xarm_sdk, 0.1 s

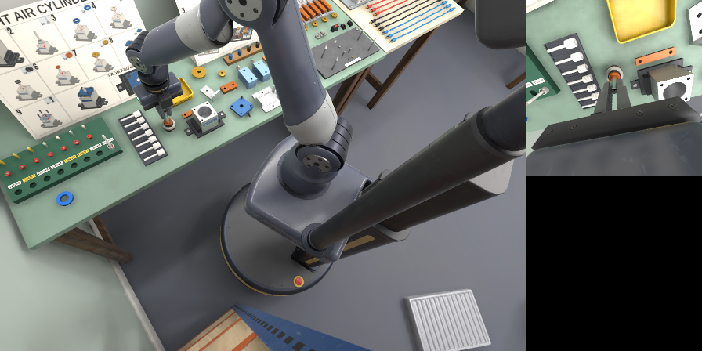R 496 73 878, 0 0 -100, -39 -92 0, 11. Base. Camera 76 396 1608, 10 -40 -91, -85 -52 13
arm.set_servo_cartesian([496.4, 72.5, 878.3, -179.8, -0.1, -22.9])
arm.set_gripper_position(83)
base.move(0.0, 0.0, 0.0)

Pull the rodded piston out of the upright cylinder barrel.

arm.set_servo_cartesian([497.1, 73.0, 877.7, -179.8, -0.1, -22.9])
arm.set_gripper_position(238)
